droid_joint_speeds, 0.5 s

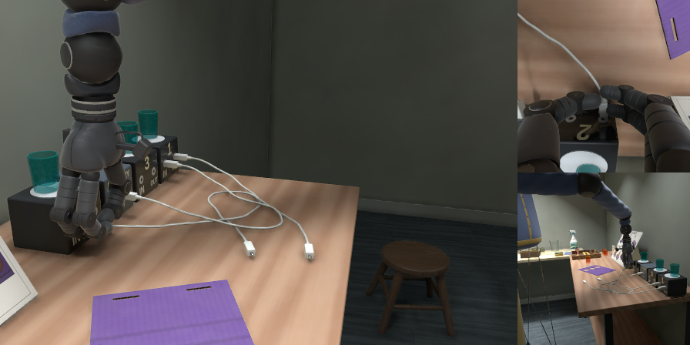R joints 88 -19 -110 68 -70 1 59, 672 394 40, 5 2 -100, -50 86 -1, 1, tips 0 -15 159, 15 3 160, -15 14 160. Torso joints 760. Camera 11 694 365, 68 -66 -31, -69 -72 2

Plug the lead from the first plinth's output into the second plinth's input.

[-0.01, -0.03, -0.01, -0.10, 0.00, 0.03, -0.06, 1.00, 0.000, 0.012, -0.010, 0.000, -0.010, -0.007, 0.000, -0.010, -0.007, 0.000]
